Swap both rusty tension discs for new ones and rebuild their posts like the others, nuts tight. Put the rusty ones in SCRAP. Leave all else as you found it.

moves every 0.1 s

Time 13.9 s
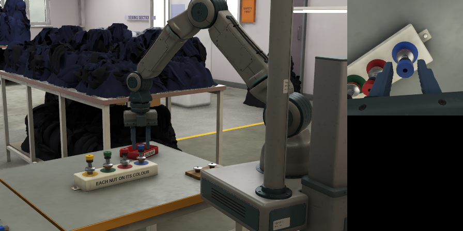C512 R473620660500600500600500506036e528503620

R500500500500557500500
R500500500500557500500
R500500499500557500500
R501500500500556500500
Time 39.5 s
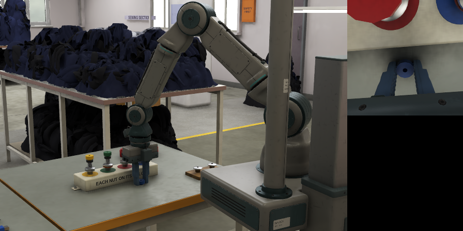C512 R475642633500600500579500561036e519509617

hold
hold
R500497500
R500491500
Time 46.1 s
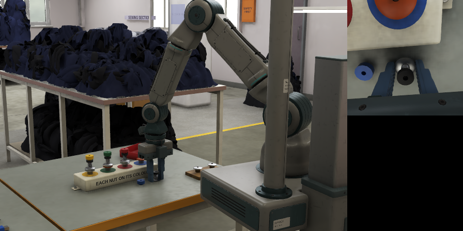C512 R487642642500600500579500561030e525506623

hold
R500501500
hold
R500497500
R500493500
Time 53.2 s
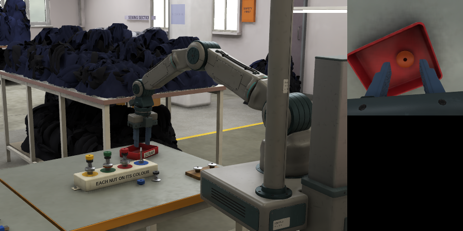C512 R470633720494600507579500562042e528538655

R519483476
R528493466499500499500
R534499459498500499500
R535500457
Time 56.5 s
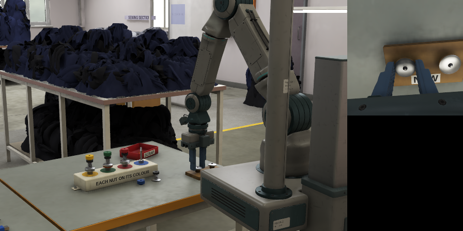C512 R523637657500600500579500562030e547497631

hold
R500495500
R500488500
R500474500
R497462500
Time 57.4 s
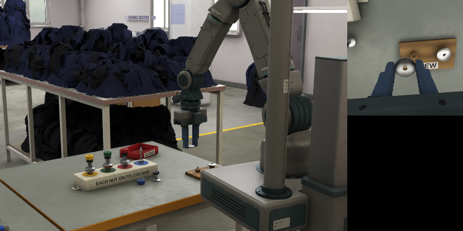C512 R514616657500600500579500561030e554489619

R447494504
R446498504
R446500504
R447500504
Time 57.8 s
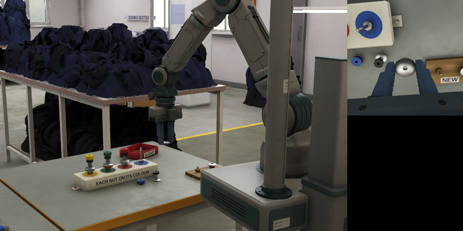C512 R492615658500600500579500562030e544494622

R450501504
R456501504
R471505503
R485507502
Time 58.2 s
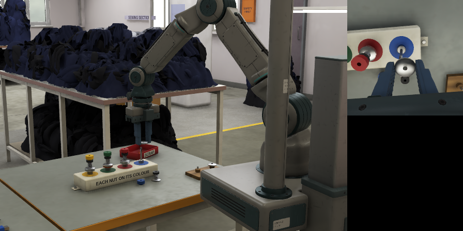C512 R475615659500600500579500562030e534501624

R495506500
hold
hold
hold
hold
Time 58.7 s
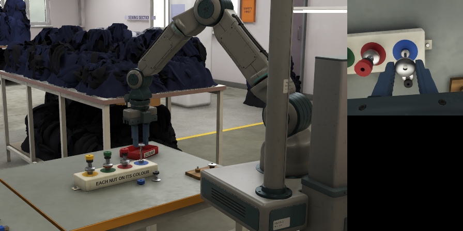C512 R473617659500600500579500562030e532502625

hold
R500502501
R500503501
R500504501
R500504500
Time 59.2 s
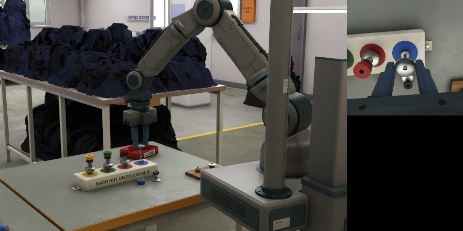C512 R473618660500600500579500562030e532503625

R500505500
R500505500
hold
hold
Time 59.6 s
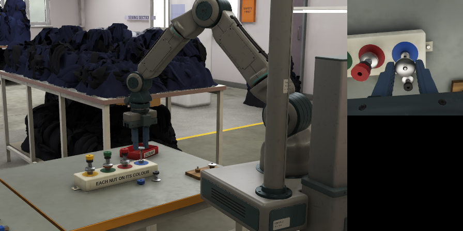C512 R473620660500600500579500562030e531504626

hold
R500506500
R500513500
R500520500
R500521500
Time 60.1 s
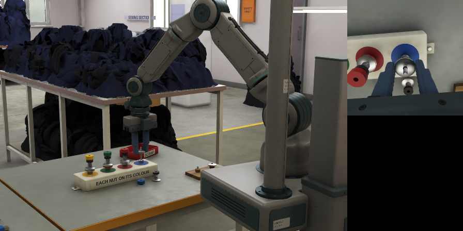C512 R473624660500600500579500562030e529506627

R501518500
R500513500
hold
R500502500
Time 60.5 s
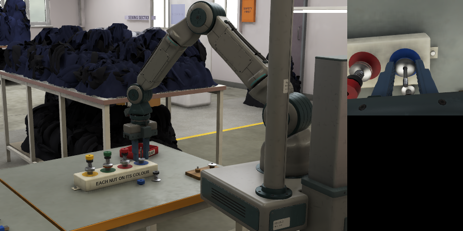C512 R473630660500600500579500562031e527508628

hold
hold
R500501501500501500512
hold
R500500500500500500500
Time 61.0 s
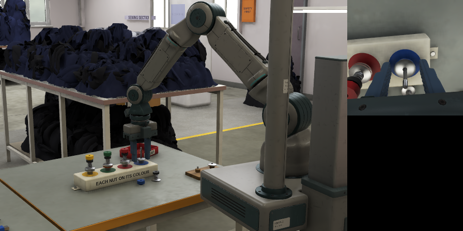C512 R473630660500600500579500561042e527509628

hold
R502496498
R504492495
R510491487
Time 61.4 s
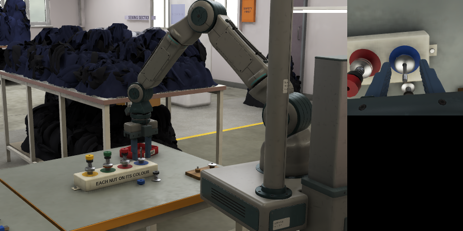C512 R474629659500600500579500561042e528507628

R519495475
R525499467
R527501463
R522504470
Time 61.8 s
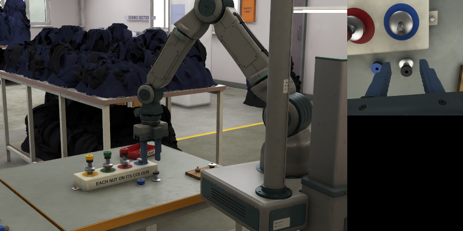C512 R483628647500600500579500561042e532500621

R514510481
R507511492
R503507498
R501502500
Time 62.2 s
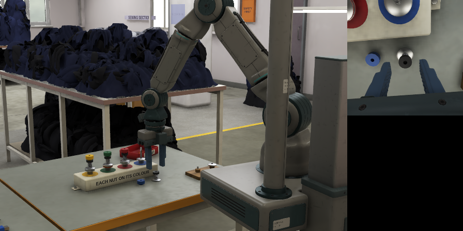C512 R487631642500600500579500561042e532500620

hold
hold
R500505500
R500511500
R500520500
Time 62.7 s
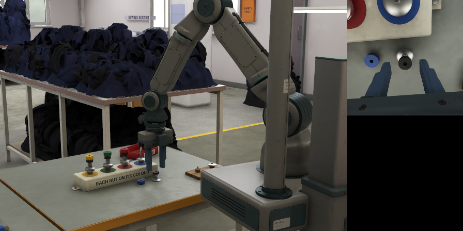C512 R487633642500600500579500561042e531501620

R500525500
R500523499
R500515499
R500507500
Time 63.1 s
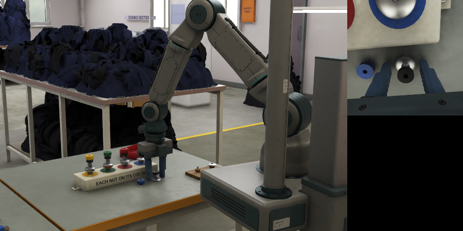C512 R487642642500600500579500561042e526506623

hold
hold
R500500499500500500497
hold
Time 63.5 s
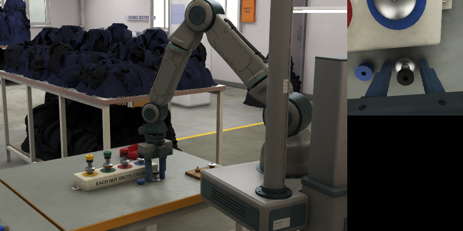C512 R487642642500600500579500561040e526507623

R500500500500500500497
hold
R500499500500500500497
hold
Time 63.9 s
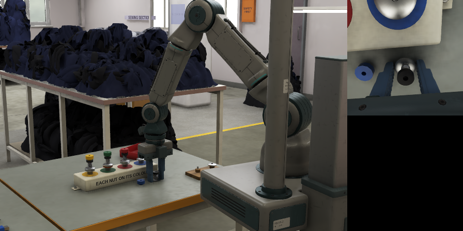C512 R487642642500600500579500561034e526507623

R500500500500500500497
hold
R501500500500500500497
hold
R500500500
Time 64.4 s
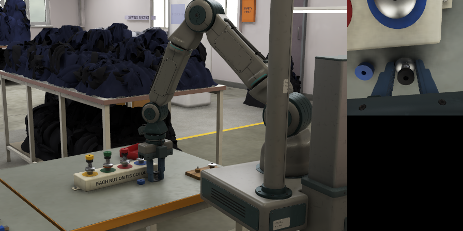C512 R487642642500600500579500561031e526506623

hold
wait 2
R500495500500500500490
R500489500500500500490
R500482500500500500490
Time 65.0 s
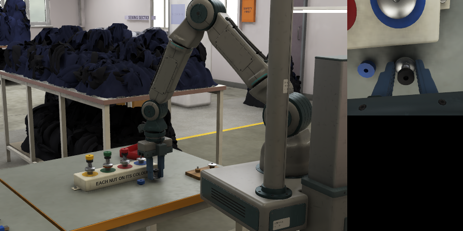C512 R487640642500600500579500561030e527505622

R501476500
R500471500
R500468501
R498467503
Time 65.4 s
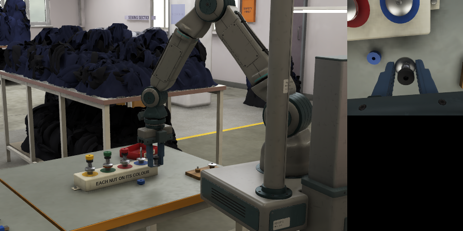C512 R487628642500600500579500561030e533499619

R496468506
R492472511
R489476516
R485483520
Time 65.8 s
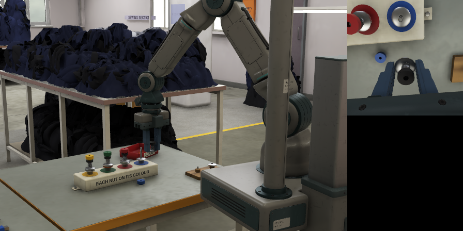C512 R484618646500600500579500561030e538495617

R482489523e497507512
R482495524
R483498524
R486500519
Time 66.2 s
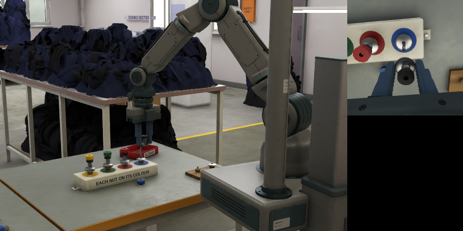C512 R476614656500600500579500561030e535499622

R489501514
R494505508
R497507504
hold
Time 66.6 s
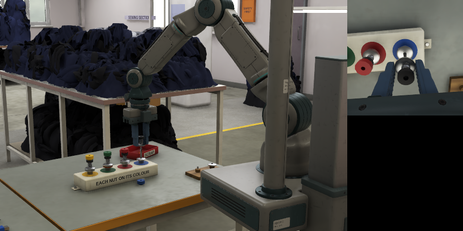C512 R473617659500600500579500561030e533502625

R500502501
hold
hold
hold
R500501500
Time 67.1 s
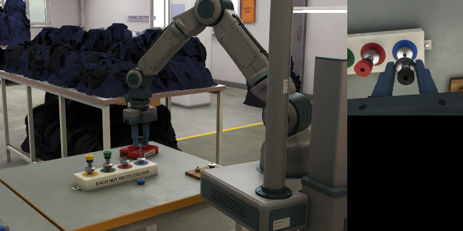C512 R473617660500600500579500561030e533502625

R500502500
R500503500
R500504500
R500505500
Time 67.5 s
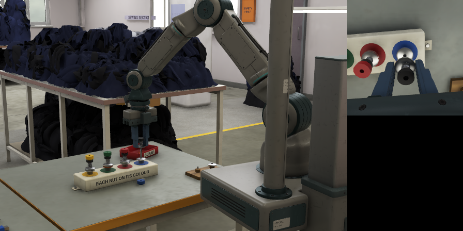C512 R473618660500600500579500561030e532503626

R500505500
hold
R501501500
hold
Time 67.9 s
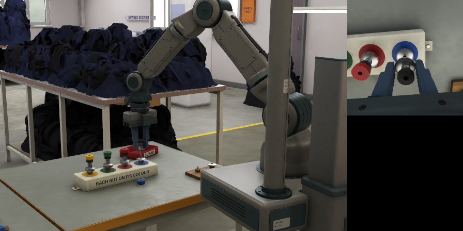C512 R473619660500600500579500561030e532503626

hold
hold
R499505500
R499511500
R500516500
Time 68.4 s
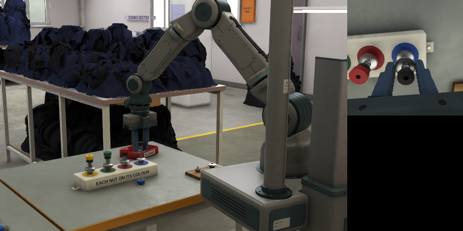C512 R473622660500600500579500561030e531505627

R500516500
R500515500
R500513500
R500507500
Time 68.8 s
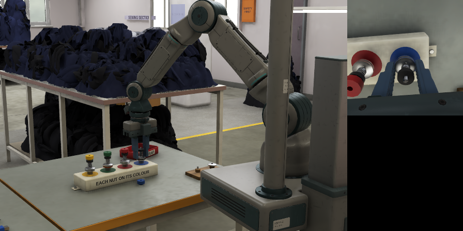C512 R473628660500600500579500561030e528507628

hold
hold
R500501500500500500512
hold
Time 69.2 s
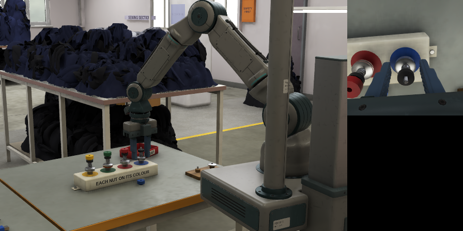C512 R473628660500600500579500561043e528508628

hold
hold
R500495500
R500488500
R500479500
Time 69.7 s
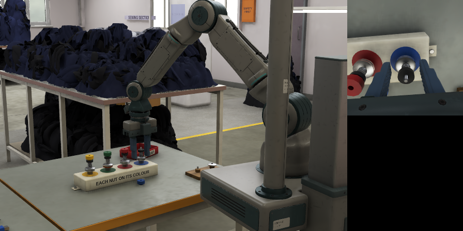C512 R473626660500600500579500561042e529507628

R501471500
R501468496500500500496
R501472489
R501482475
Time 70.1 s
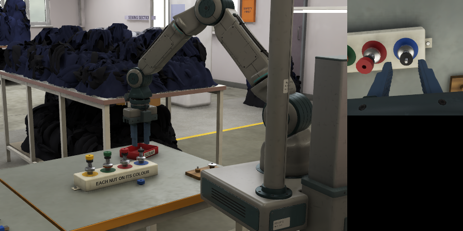C512 R473616659500600500579500561038e534501624

R502493459
R502505450
R502516450
R502530461
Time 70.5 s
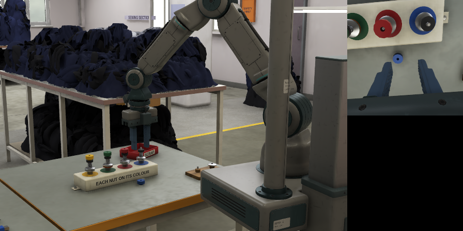C512 R474616640500600500579500561038e534497615

R502543475
R501546488
R500539496
R500524499
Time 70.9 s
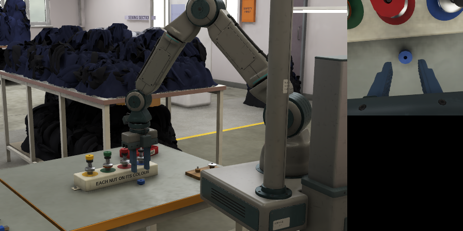C512 R475632633500600500579500561038e525503616

R501510500
hold
hold
hold
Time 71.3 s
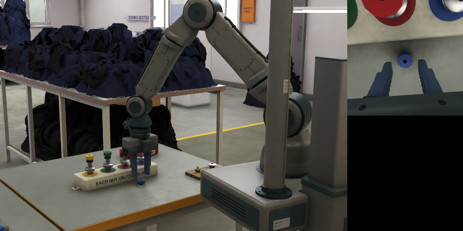C512 R475635633500600500579500561038e524505617

R500507500500496500500
R500514501500492500500
R499518501500489500500
R499516501500490500500
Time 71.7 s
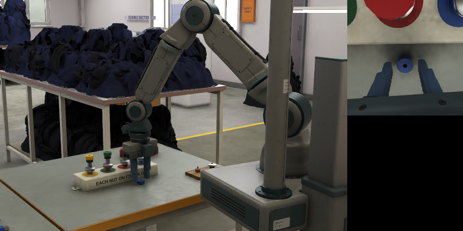C512 R475640633500600500573500568038e522508618

R500510500500493500500
hold
hold
R501499500500500500462
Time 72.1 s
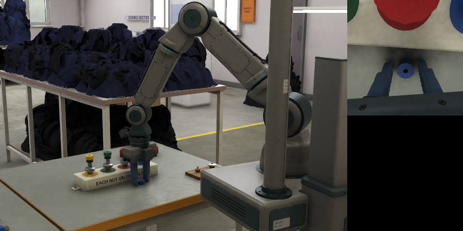C512 R475642633500600500569500573038e521509620

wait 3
R500500500
hold
hold
R500491500
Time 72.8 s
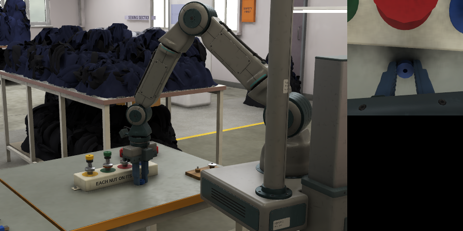C512 R475642633500600500569500573024e521509619

R500480500
R500466500
R501457501
R500452508500497500500
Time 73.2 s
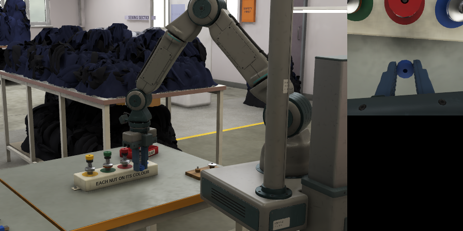C512 R475628634500600500568500573024e527502617

R500454517500494500500
R499465530500492500500
R499477541500492500500
R499489547499492500500
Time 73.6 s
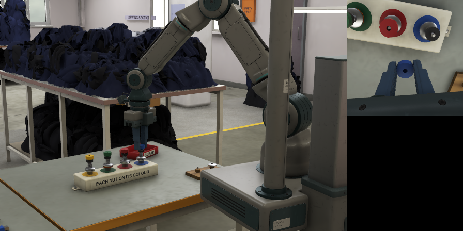C512 R474615644500600500561500579024e536498619

R498497545499492500500
R499502534500492500500
R499504521501488500500
R500503509501472500500
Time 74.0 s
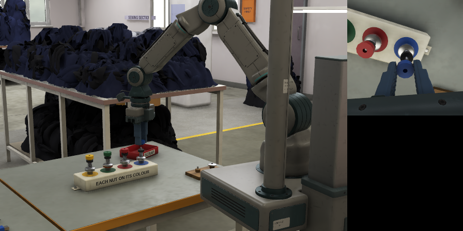C512 R474615659500600500547500588024e536501627

R500501503500454500500
R500500501500444500500
R500500500500442500500
R500500500500442500500
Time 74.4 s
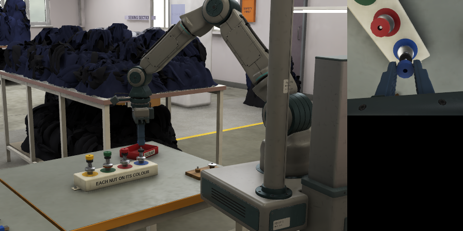C512 R474615659500600500472500596024e539503633

R500500500499442500500
R500500500499442500500
R500500500500441500500
R500500500500441500500e512509519
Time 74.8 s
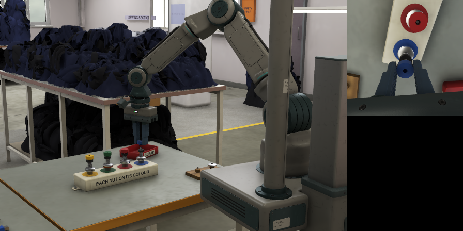C512 R474615659500600500411500545024e543505640

R500500500500441500500
R500500500500442500500
R500500500500442500500
R500500500500442499500
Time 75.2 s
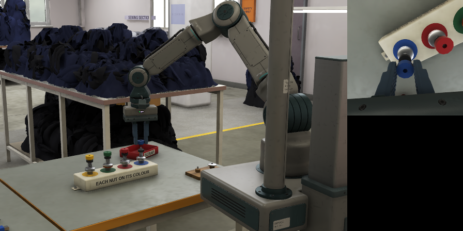C512 R474615659500600500403500476024e547509647

R500500501499442499500
R500500500499441500500
R500500500499445500500
R501502500500464500500
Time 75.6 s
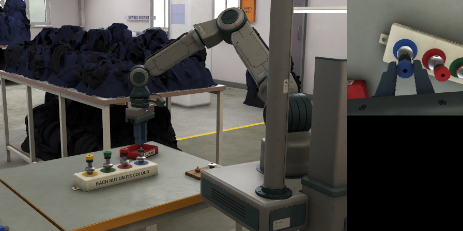C512 R474615659500600500457500410024e551515654

R500505500
hold
R500502500500500500500
hold
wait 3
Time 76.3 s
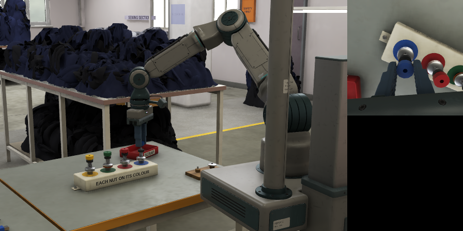C512 R474617659500600500462500407024e551516655

R501502499
R501504499
R501505500
R500505500
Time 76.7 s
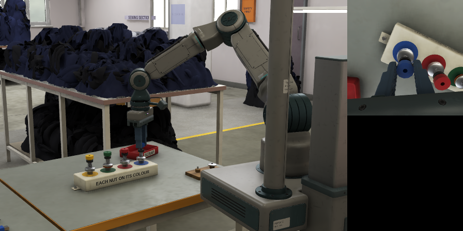C512 R474618659500600500462500408024e551516656

R500505500
R500504500
hold
hold
